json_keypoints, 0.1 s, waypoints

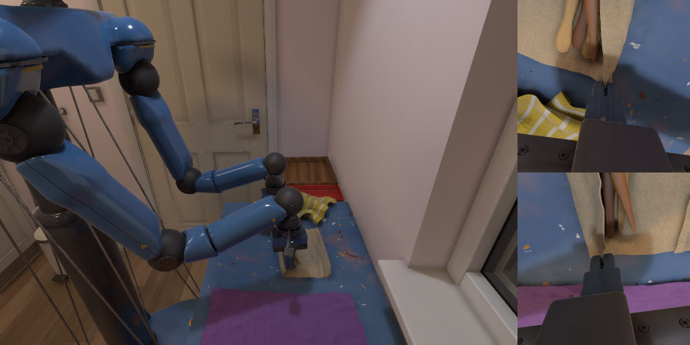R 520 -37 874, 0 0 -100, 99 15 0, 2. L 482 163 880, -1 0 -100, -98 -18 1, 2. Base. Camera 494 -612 1504, -7 87 -48, 100 6 -5
{"right": {"points": [520.2, -37.3, 994.3, 509.4, -39.0, 874.3, 531.5, -35.7, 874.3]}, "left": {"points": [483.0, 162.8, 1000.4, 471.4, 160.9, 880.5, 492.9, 164.8, 880.4]}, "base": [0.0, 0.0, 0.000]}

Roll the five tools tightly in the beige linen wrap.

{"right": {"points": [518.9, -37.6, 996.9, 507.3, -39.3, 876.8, 530.9, -36.2, 876.9]}, "left": {"points": [487.3, 163.9, 1005.1, 474.9, 161.7, 885.2, 497.9, 166.2, 885.0]}, "base": [0.0, -0.2, -0.001]}
